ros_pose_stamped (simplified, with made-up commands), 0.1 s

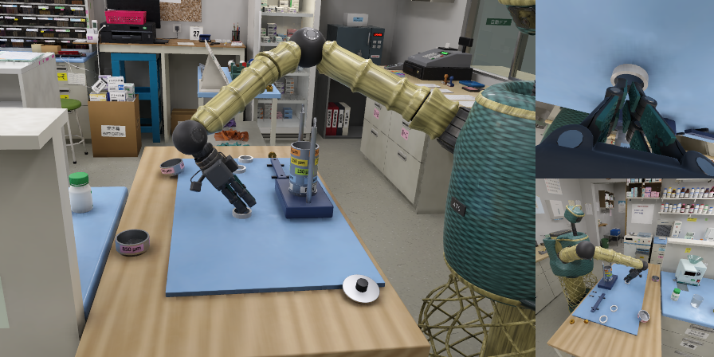R 696 -199 48, -61 2 -79, -3 -100 0, 7. Base. Camera 847 945 581, -17 -91 -37, -99 17 4
pose: {position: {x: 0.6960, y: -0.1988, z: 0.0479}, orientation: {x: -0.946, y: 0.015, z: 0.325, w: 0.005}}
gripper: {position: 0.0067}
base: {forward: 0.0000, left: 0.0000, turn_left: 0.000}

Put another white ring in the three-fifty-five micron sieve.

pose: {position: {x: 0.6961, y: -0.1989, z: 0.0439}, orientation: {x: -0.946, y: 0.015, z: 0.324, w: 0.004}}
gripper: {position: 0.0083}
